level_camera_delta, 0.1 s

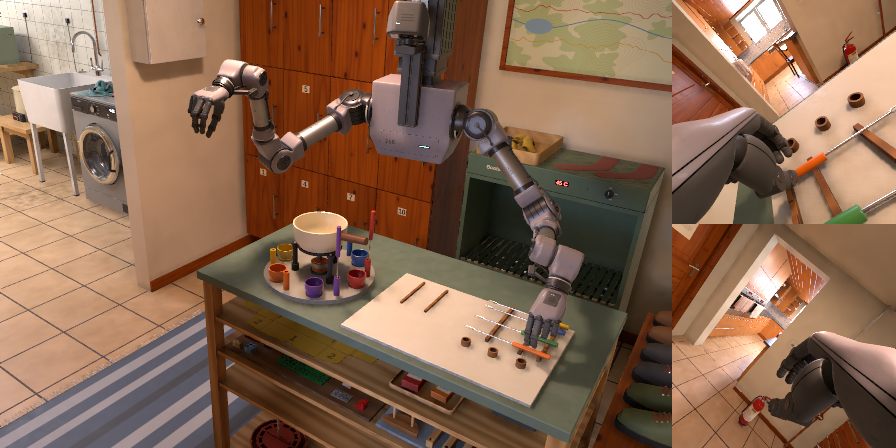R -347 431 1569, -22 89 -40, -30 -45 -84, 30, tips 15 25 125, 22 69 125, 5 70 125, -11 40 66, -27 38 59. L 539 873 1255, -8 99 -11, 57 13 81, 18, tips 15 -30 124, 22 -63 125, 5 -63 126, -11 -40 66, -27 -38 60. Base. Camera 931, 1 41 91, 100 -3 0

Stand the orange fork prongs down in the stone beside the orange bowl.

R500500500t500500500i500500500r500501499l500500500 L500504500500500500501t500500500i500500501m500500500r500500500l500500500
